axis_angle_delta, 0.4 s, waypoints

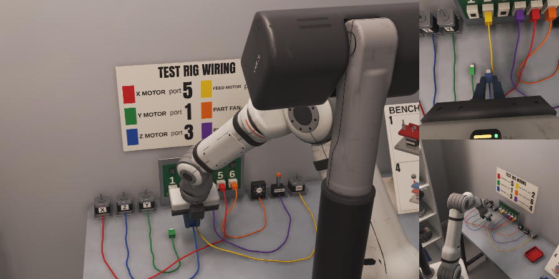R 463 417 907, 37 13 -92, 36 -93 1, 15. Camera -502 225 1597, 89 14 -43, 15 -99 -1

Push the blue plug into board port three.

position: 7.7 -0.3 3.1; rotation: 0.01 0.04 -1.00 1.2; gripper: 0.0
